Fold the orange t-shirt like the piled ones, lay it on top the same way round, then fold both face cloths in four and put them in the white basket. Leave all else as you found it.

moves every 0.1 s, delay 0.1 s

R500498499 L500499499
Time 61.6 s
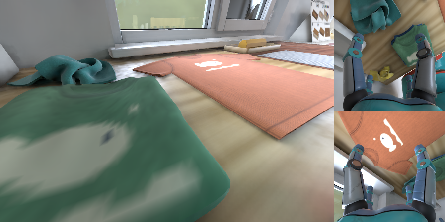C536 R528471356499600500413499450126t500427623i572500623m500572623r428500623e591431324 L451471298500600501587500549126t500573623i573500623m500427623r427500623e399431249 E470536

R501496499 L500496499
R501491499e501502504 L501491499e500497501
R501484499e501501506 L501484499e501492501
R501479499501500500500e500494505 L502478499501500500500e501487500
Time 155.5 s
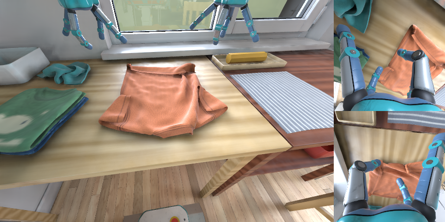C545 R542525358499600509445507417053t500467624i596500609m500534623r404500608e597464305 L448525351497599514522487597050t500532623i592500612m500468623r406500611e405460288 E492545

hold
hold
R501498500 L500499499 B501500500
B509500500
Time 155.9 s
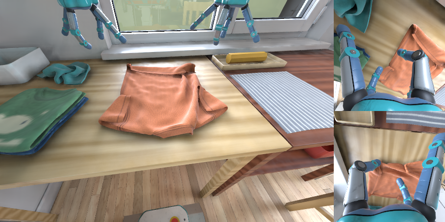C545 R542525357499600508445507417053t500467624i596500609m500534623r404500608e597464305 L447525351498599513522488597050t500532623i592500612m500468623r406500611e404460288 E492545

B522500500
B536500500
B547500500
B553500500
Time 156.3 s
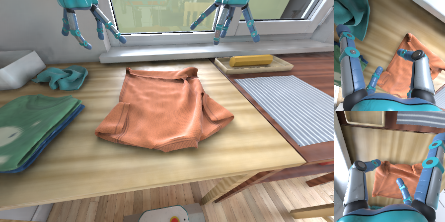C545 R543525358499600509445507417053t500467624i596500609m500534623r404500608e598464303 L447525351497599514522487597050t500532623i592500612m500468623r406500611e405460285 E492545

B553500500
B549500500
R500498498 B539500500
B524500500
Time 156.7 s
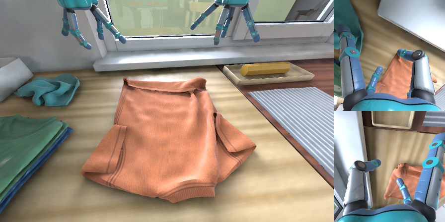C545 R543525357499600508445506417053t500467624i596500609m500534623r404500608e598464303 L447525351498599513522488597050t500532623i592500612m500469623r406500611e405460285 E492545

hold
hold
hold
hold
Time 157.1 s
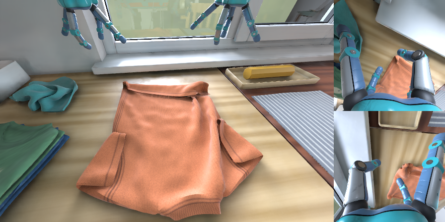C545 R543524357499600509445507417053t500467624i596500609m500534623r404500608e597464306 L447524351497599514522487597050t500532623i592500612m500468623r406500611e404460288 E492545

hold
hold
R498499495501498500500 L503499496501499500500 B500500500
R496501492501496500500m500499500 L506501496501498500500
